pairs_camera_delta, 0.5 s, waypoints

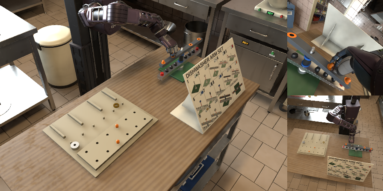R 155 -227 1374, 17 71 68, 71 39 -59, 0, tips 8 34 103, 22 50 106, 5 44 103, -8 36 47, -18 35 43. Base. Camera 913, 1 -73 -68

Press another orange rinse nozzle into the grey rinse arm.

position x=+0 y=+8 z=+10 rotation rx=+0.2 ry=-0.2 rz=+0.1 grip=-1 thumb thumb_x=+6 thumb_y=+17 thumb_z=-6 index index_x=-4 index_y=-14 index_z=-4 middle middle_x=+0 middle_y=-5 middle_z=-2 ring ring_x=+0 ring_y=-1 ring_z=+0 little little_x=+0 little_y=+0 little_z=+0 | base forward=+0 left=+0 turn_left=+0.0
